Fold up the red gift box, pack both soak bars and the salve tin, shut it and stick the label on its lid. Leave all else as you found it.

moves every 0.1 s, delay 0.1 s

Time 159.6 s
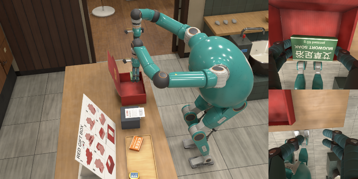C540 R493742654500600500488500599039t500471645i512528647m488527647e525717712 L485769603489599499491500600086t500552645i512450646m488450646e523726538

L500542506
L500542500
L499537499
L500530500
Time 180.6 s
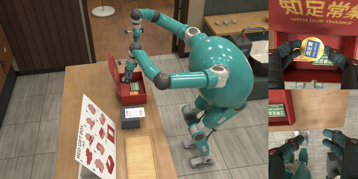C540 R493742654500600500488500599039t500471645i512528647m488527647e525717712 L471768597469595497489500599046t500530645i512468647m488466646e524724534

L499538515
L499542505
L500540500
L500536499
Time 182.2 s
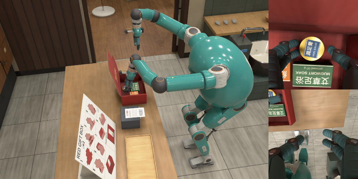C540 R493742654500600500488500599039t500471645i512528647m488527647e525717712 L470796606469595497490500599060t500540646i512461647m488464646e522739541

L500504498m500487501
Lm500488501
Lm500488501
hold
R498501499500499500500 L500502497m500489501
R491503499497493500500e501500501 L502487497m500489501
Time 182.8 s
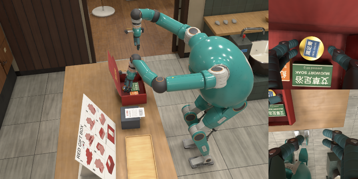C540 R493742654500600500488500599039t500471645i512528647m488527647e525717712 L471796606469595497490500599064t500540646i512461647m488458646e522739541

R482505498494485501500e503496502 L504468498
R478506499493481501500e505492503 L508453500m500504500
R477506499493481502500e502493500 L513448498500501500500t500499500i500501500m500501500
R477507498493481502500e500498499 L513451486501506499500m500510500
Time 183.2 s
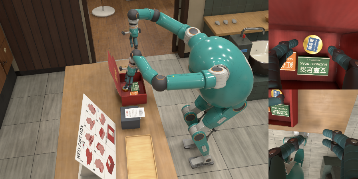C540 R487744653500600493470506595039t500471645i512528647m488527647e526715713 L472785606469595497489500599068t500540646i512461647m488449647e522733540

R477508498493480501500 L510457470502511498500t500497500i500504500m500510500
R476506497492480501500 L506468454503516497500m500511500
R475506496492480502500 L502477444504520497500t500497499i500503499m500500499
R472505495493481502500 L500482440504521497500t500485497i500512498m500508499e522496442
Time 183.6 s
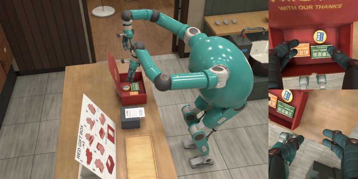C540 R476746651501598482444515582039t500471645i512528647m488527647e524716711 L477766594471596504504497600060t500538646i512463647m488459647e526725526

R469503493493481502500t500499500m500501500 L499483440504521496500t500495500i500505500m500505500
R467499491493482502500 L500483440504522496500t500498501m500505500
R466498489494484501500i500501500 L499485440504522497500t500501501i500501501m500505500
R466494488495487501500m500501500 L494482444504523497500i500502500m500505500
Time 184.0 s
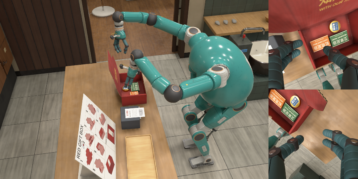C540 R463747648505596473424522561040t500471645i512528647m488528647e518719702 L478759569480596518535489593046t500531645i512470646m488465647e536724504

R468493488496489502500 L488483449504523497500t500498500m500505500
R475496489498492502500 L479485467503521497500t500497500i500503500m500502500
R483500489500496501500 L472489486502517498500t500492499i500507499m500506499
R488502489502498500500 L468491500502514498500t500500501i500501500m500502500
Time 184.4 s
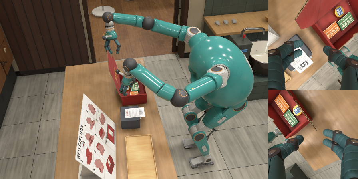C540 R451745642509594468414524546041t500471645i512529647m488529647e512717683 L474752548491595530562482577042t500529645i512472647m488469647e540724498

R491503489502499500500t500501500i500499500m500499500 L468493505501512498500t500502500i500498500
R497506487504500500500t500500501 L472498511499508498500
R501509487505502500500 L476504518497505498500t500502500
R503510486506504500500 L481508522494502498500i500499500m500501500
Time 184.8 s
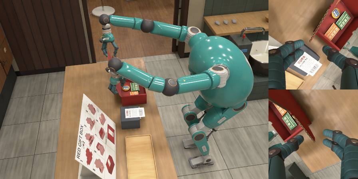C540 R447747637510595472413522545041t500471645i512528647m488528647e510715671 L462749549501594533573477564040t500529645i512472646m488471647e530719516

R503510486506504500500 L491513525491498498500i500501500
R503509487506503500500t500501499 L499516524491495498500t500499500
R502506492 L501511513494496499500
hold
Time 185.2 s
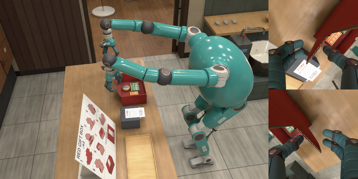C540 R449751631508598480416518551040t500471646i512528647m488528647e510717670 L457754559504597523572481567040t500529645i512472646m488472647e525718533

hold
hold
L500500500
R500500500500503499500 L500500501500498499500i500499500
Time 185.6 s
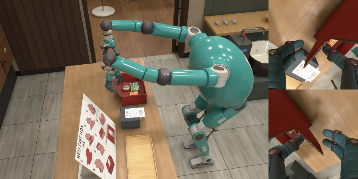C540 R449752630508598480416518551039t500472645i512528647m488528647e510717670 L457755560504598521571482568039t500529645i512473646m488472647e525718533

R500499499501510498500 L500499501500491498500
R500499498501515497500 L499499501500485497500
R500499498502517497500 L499499500499482496500
R500499498502518497500 L500499501499482496500
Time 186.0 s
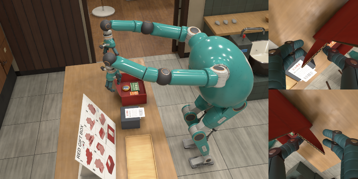C540 R449751630509598480424519562040t500472645i512528647m488528647e510717669 L457754560504598522562481576040t500529645i512472646m488472647e525718533

R501498499502519497500 L501498501499482496500
R502498499501518496500 L502498500499482496500
R503498499501518496500 L503498501499482496500
R504498499502518497500e502496507 L504498501499482496500
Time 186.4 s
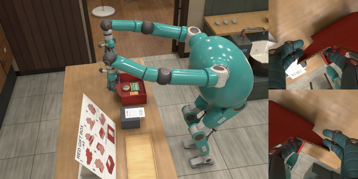C540 R449751629509598480444521580040t500472645i512528647m488528647e510717669 L457754560504598521537479590040t500529645i512472646m488472647e525717533

R504498499502518497500 L504498502499482496500
R505498499502518497500 L505498502500482496500
R505497497501518497500t500500501 L505496503500482496500
R506498496500518496500t500501500i500499500m500498499 L506497505501483496500t500499500i500501500
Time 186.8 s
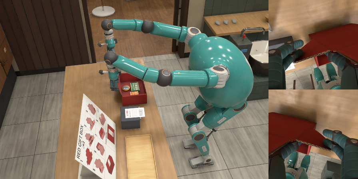C540 R451750629509598480469521593040t500471645i512528647m488529647e510716672 L459753561504598521511478597040t500529645i512472646m488470647e526718530

R509497494498518496500t500508498i500494499m500492498 L508497508502483496500t500492498i500506499m500507498
R510497493498516496500t500517495i500486497m500484496 L509497508503485496500t500484495i500512497m500516496
R510497493498512497500t500526489i500478493m500475493 L509497509503488497500t500474489i500520493m500525492
R508499493498508498500t500528486i500477491m500472490 L507498507502492498500t500471485i500523491m500529490
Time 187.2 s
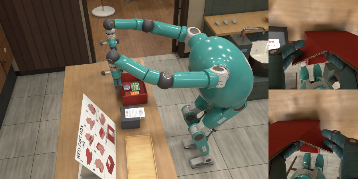C540 R455749627509597477494524597030t500479644i512523646m488528646e510717676 L462752564504597525486476596031t500522644i512477646m488471646e526719526

R506500494t500519490i500485494 L505499506501496499500t500480490i500516494m500523492
R504500496499502500500t500518492i500487496m500475491 L504500505502498499500t500481491i500513496m500524491
R503500496499501500500 L503500505t500483492i500509498m500524491
R503500495499500500500t500518492i500488496 L502500505501501500500t500482491i500512496
